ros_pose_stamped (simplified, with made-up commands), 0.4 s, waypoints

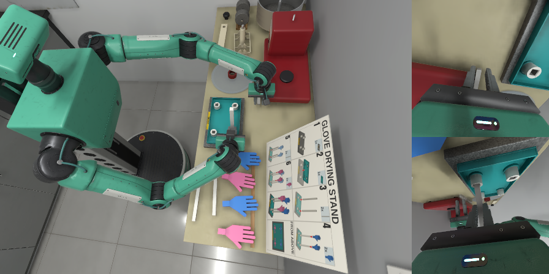R 642 -13 914, 5 82 -57, -100 6 0, 12. L 767 167 846, 0 1 -100, -100 4 0, 24. Base. Camera 662 -399 1739, -15 39 -91, 99 7 -13
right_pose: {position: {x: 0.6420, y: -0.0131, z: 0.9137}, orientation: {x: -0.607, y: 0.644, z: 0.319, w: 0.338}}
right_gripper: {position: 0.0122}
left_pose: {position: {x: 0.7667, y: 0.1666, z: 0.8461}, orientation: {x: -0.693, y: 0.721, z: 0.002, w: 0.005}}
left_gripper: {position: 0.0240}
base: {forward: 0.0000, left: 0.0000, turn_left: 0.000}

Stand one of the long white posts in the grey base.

right_pose: {position: {x: 0.6416, y: -0.0115, z: 0.8931}, orientation: {x: -0.609, y: 0.649, z: 0.317, w: 0.327}}
right_gripper: {position: 0.0001}
left_pose: {position: {x: 0.7677, y: 0.1668, z: 0.8456}, orientation: {x: -0.693, y: 0.721, z: 0.002, w: 0.005}}
base: {forward: -0.0001, left: 0.0000, turn_left: 0.000}
